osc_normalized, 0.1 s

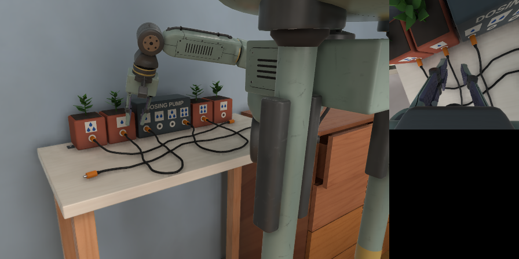R 699 99 93, 37 7 -93, -34 -91 -21, 30. Base. Camera -136 432 315, 80 -52 -28, -55 -84 -1

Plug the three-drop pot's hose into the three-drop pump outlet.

[-0.018, -0.154, 0.005, 0.018, -0.014, -0.103, 0.51, 0.000, 0.000, 0.000]
